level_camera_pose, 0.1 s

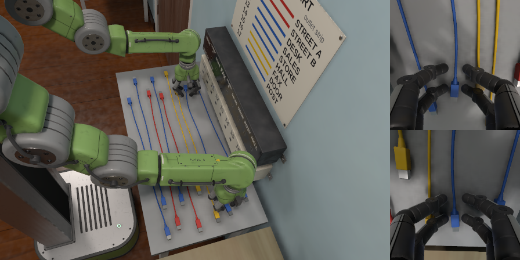R 188 910 314, 4 100 1, 92 -4 39, 21, tips 18 -19 146, 18 18 147, -18 18 147, -18 -19 146. L 52 910 772, 4 100 1, -99 4 -13, 20, tips 18 18 146, 18 -18 147, -18 -18 147, -18 18 146. Base. Camera 925, 8 84 54, 100 -10 0
R547727329504600501592496539021t500500500i500500500m500500500r500500500 L513727443504600501401504487020t500500500i500500500m500500500r500500500 B500500500

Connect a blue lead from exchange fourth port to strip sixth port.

R547729329504600501592496539012t500505501i500495500m500495500r500505501 L513728443504600501401505487011t500495500i500505500m500505500r500496500
